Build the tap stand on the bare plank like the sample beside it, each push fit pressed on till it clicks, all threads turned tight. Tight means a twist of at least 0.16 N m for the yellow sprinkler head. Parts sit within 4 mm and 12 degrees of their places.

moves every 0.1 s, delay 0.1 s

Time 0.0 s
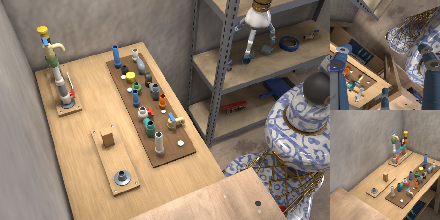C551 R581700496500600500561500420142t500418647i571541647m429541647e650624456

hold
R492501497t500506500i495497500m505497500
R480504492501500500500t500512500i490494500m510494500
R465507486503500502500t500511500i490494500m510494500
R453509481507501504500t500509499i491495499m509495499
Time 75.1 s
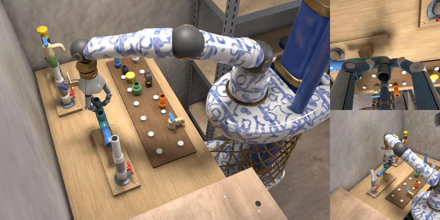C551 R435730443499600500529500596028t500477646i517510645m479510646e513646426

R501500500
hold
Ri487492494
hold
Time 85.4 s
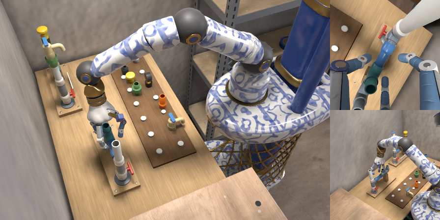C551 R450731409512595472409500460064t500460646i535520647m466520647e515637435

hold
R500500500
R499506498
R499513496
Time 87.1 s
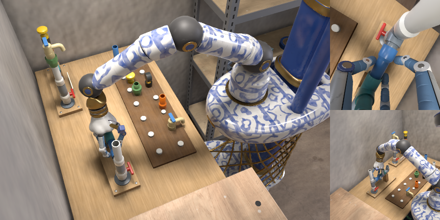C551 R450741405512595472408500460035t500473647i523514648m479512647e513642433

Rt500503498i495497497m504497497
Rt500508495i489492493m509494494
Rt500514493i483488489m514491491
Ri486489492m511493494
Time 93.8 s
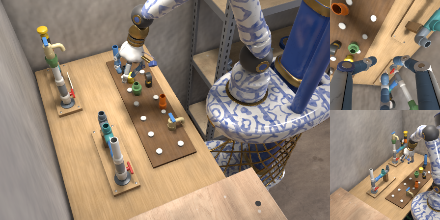C551 R463717476472596494413472460032t500476645i520512644m479512644e543611459

R507531548505502482500t500494502e454524500
R504546532503501483500i503502501
R501554515501500487500
R501552504500500492500
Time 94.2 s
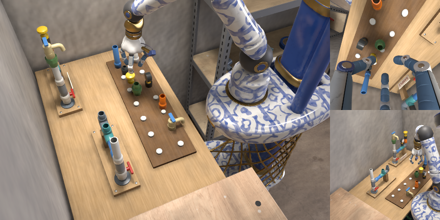C551 R466731494495600500408495460043t500470647i526515647m475515647e524622460

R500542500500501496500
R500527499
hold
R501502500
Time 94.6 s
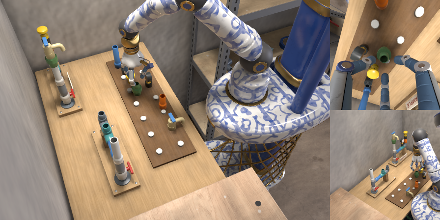C551 R467746494500600500408500461044t500470647i526515647m475515647e517629461

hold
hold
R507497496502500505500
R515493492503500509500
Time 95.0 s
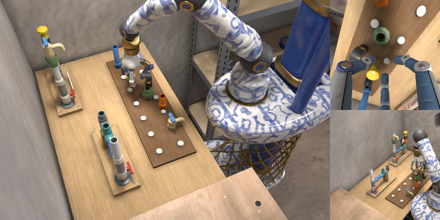C551 R467746494500600500408500461044t500470647i526515647m475515647e519627460

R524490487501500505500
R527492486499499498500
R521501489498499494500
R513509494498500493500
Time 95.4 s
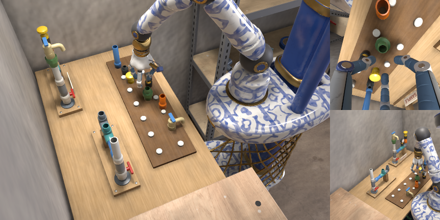C551 R476743489495600501408496460044t500470647i526515647m475515647e526621459

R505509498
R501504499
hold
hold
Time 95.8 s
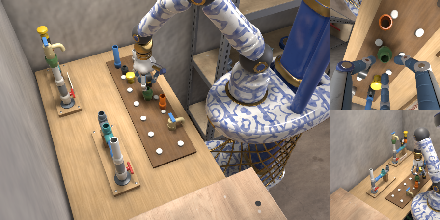C551 R479746488500600500408500460044t500470647i526515647m475515647e524623458

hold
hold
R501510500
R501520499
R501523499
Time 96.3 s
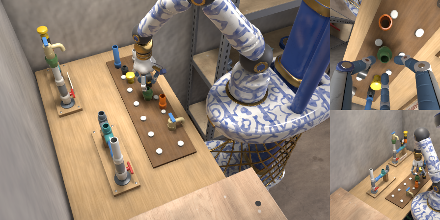C551 R479750488500600500408500460044t500470647i526515647m475515647e522625459

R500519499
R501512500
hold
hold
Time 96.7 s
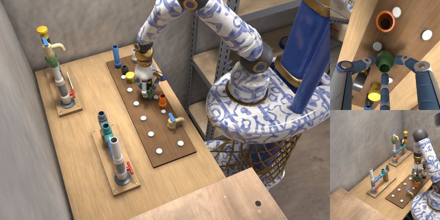C551 R479756487500600500408500460044t500470647i526515647m475515647e519627460

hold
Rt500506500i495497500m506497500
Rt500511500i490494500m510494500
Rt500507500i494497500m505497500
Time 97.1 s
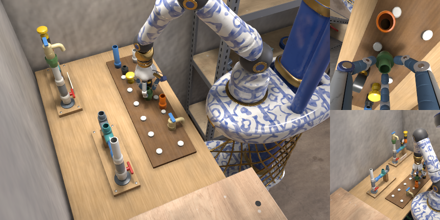C551 R479756487500600500408500460030t500477647i521512647m480511647e519627460

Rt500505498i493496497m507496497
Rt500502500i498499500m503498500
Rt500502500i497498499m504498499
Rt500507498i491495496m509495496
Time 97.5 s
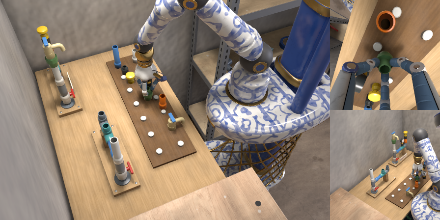C551 R479756487500600500408500460024t500479646i518510646m484509647e519627460

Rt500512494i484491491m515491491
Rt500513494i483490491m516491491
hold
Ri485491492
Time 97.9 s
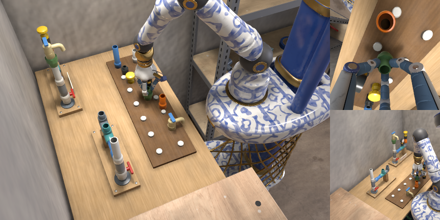C551 R479756487500600500408500460020t500481646i515509645m485508645e519627460

hold
hold
R500486500
R499472498e516486489
R497462486501498503500
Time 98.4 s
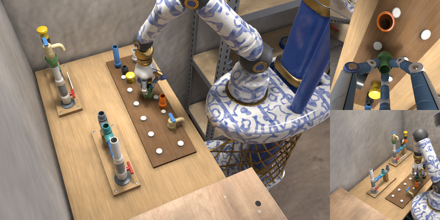C551 R479750487500600500408500460020t500481646i515509645m485508645e522624458

R494459471502495506500
R492460459502491510500
R490463452502487515500
R489467449501483518500
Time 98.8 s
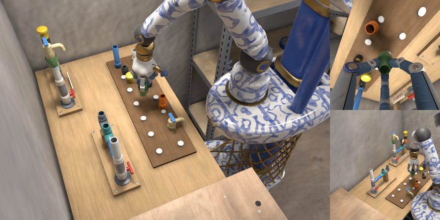C551 R475734472485599502415488449020t500481646i515509645m485508645e539614452

R489468449501481518500
R488467449501481514500
R488467448501481510500
R487467447501480505500
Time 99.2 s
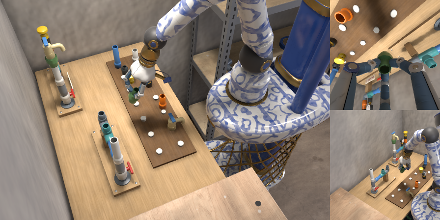C551 R470720450465594496436473428020t500481646i515509645m485508645e553608453

R487467447501480502500
R486467447502481499500
R486467447503481497500
R486467447505480492500
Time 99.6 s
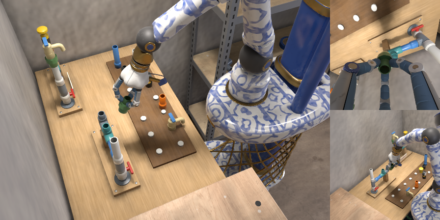C551 R464706427468594490458476412020t500481646i515509645m485508645e554609449

R486467449506481487500
R485468449507482484500
R484468448507483484500
R485470449506486486500
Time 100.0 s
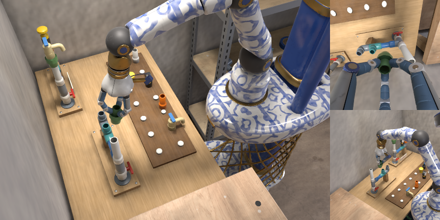C551 R458690403493600496482495402020t500481646i515509645m485508645e540617437

R487474453505490490500
R490487464503495494500i486490492m515492492
R493499476
R496503489
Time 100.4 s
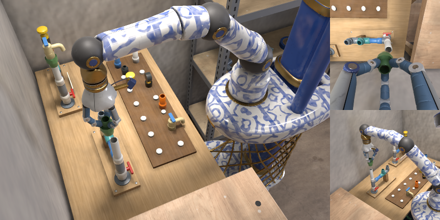C551 R455686390500600500489500401020t500481646i516509645m485508645e527630427

R499501497499500500500
hold
hold
hold
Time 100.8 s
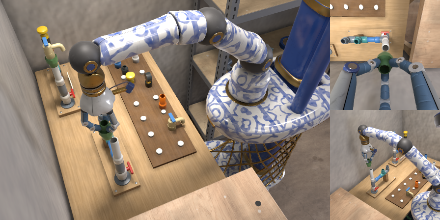C551 R455686389501600499489499401020t500481646i516509645m486508645e527631426

hold
hold
R499500501
hold
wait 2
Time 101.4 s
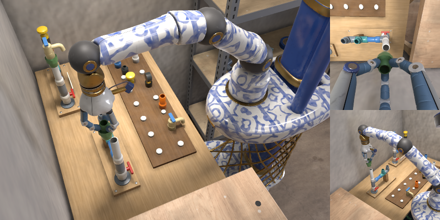C551 R454686389501600499489499401020t500481646i516509645m486508645e527631426

R505506500501500499500
R510513501
R510517501501499499500e509495496
R507515501501500499500e506498496
R503513500501500499500
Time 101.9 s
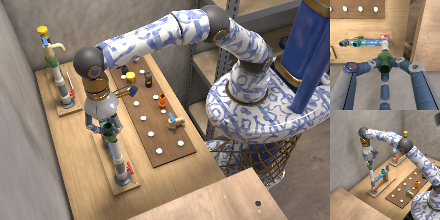C551 R458692390502600501489501401020t500481646i516509645m486508645e529629425

R501512500
R501513500
R500515500
R500510500
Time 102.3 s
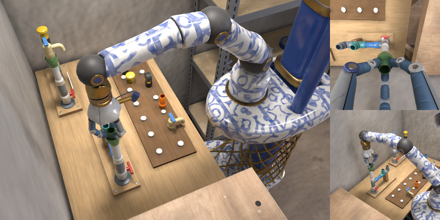C551 R458697390503600501489502401020t500481646i516509645m486508645e529629425

hold
hold
R500506499t500515492i482489489m517490490
R500509499t500520489i476486484m523487485
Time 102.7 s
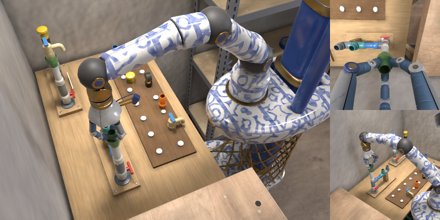C551 R458698389502600501489501401019t500481645i516509645m486508645e529629425

R500512499t500521488i475485483m524486483
R500515499m524486484
R500518499t500520490i475486483m525486483
R499520499
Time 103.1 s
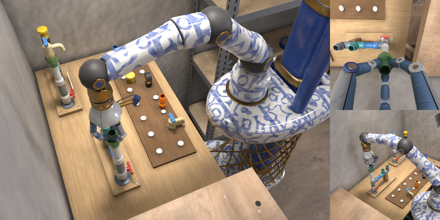C551 R459699389501600501489501401019t500482644i515509644m486508644e530629425

hold
hold
R499514498t500518492i477487486m522486486
R499508498t500515494i480488489m519488489
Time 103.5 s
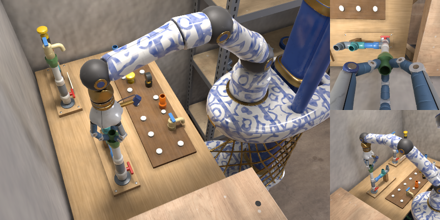C551 R459699390501600501489502401019t500482644i515509644m486509644e530629425

R498502499t500513495i482490491m517490491
R499498499t500512495i484491492m515491492
R499496500t500511495i485492493m514492493
R500495500t500511495i486492493m513492493
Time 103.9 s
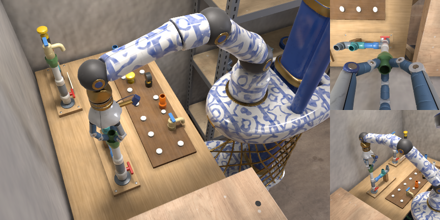C551 R458698389503600502489502401020t500481645i516509645m486508645e529630425

R500495500t500510495i487493493m513493493
Rt500510496m512493493
hold
Ri488493494m512493494
hold
R500498500t500510496
R500501500t500507497i491495495m509495495
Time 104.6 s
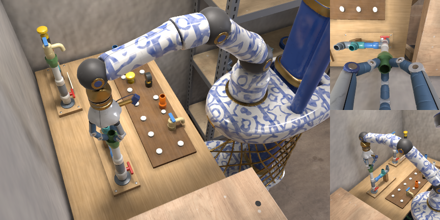C551 R458698389502600501489502401020t500481646i516509646m485508646e529630425

Rt500502499i497498499m503498499
Rt500499500i501500500m499500500
Rt500499500i501501500m499501500
Rt500498500i502501500m498501500
Rt500498500i502501500m498501500
Rt500494500i505503500m494504500
Rt500493500i507505500m492505500
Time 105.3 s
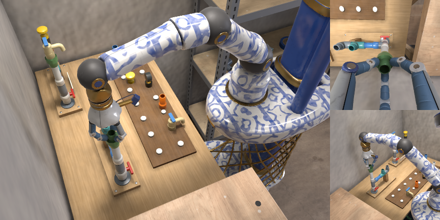C551 R458698389502600501489502401027t500477646i519510646m483510646e529630425

Rt500494500m492505500
hold
hold
Ri501501500
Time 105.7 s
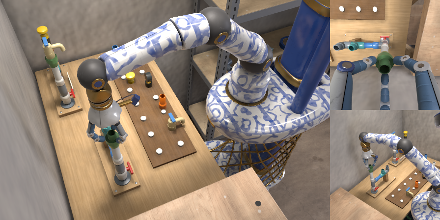C551 R458698389502600501489502401043t500470646i525515646m474515646e529630425

hold
hold
R500487501t500495500i505503500m496503500
R501476505
R505481523498500504500
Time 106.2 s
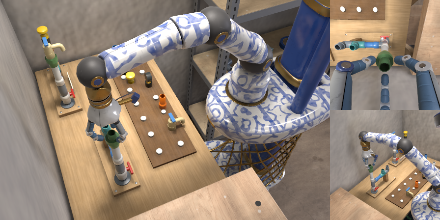C551 R458693391502600501489501401052t500466646i529517646m471517646e530629426

R508496542495500509500t500498500
R512509554492500517500
R513518555491501523500
R514523553491501527500
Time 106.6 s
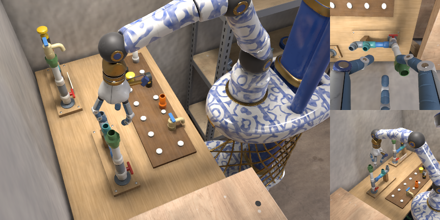C551 R461696409480598491490488401054t500465646i530518646m470518646e547612442

R513525553493501528500
R513525555496502527500
R512525554499502523500
R510521546502502515500
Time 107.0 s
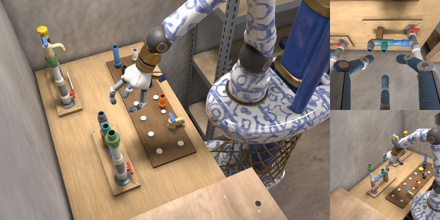C551 R466707434443581485495478403054t500465646i530518646m470518646e564606457

R507517536504503507500
R505515530505502503500
R504514531505502502500
R504514532505502501500
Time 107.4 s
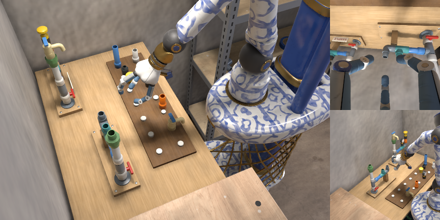C551 R469712447438578492493484402054t500465646i530518646m470518646e565606459

R504515532504502500500e492501507
R504515533504502500500e491501508
R506518541506503497500e488501509
R508520548507503490500
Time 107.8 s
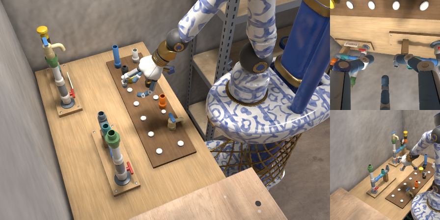C551 R471719462441581499490492401054t500465646i530518646m470518646e561606462

R508522554507503482500
R506522556505503475500e470508512
R506522556502502471500e461513514
R506521554498501470500
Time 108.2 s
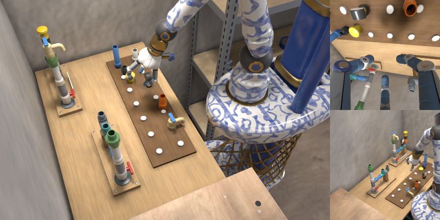C551 R475729484473596505486501401054t500465646i530518646m470518646e549609467

R507522554496502473500
R507524552496501479500
R506525542497500487500
R505524528499500494500
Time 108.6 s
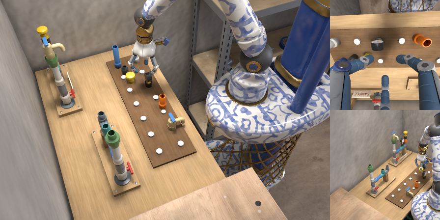C551 R478739504499600500485500401054t500465646i530518646m470518646e532619478

R503520515
R501510505
hold
hold
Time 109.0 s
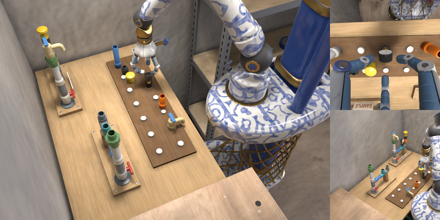C551 R479743506500600500485500401054t500465646i530518646m470518646e529622481

R500500499500500500500
hold
R500505500
R501515500500498500500
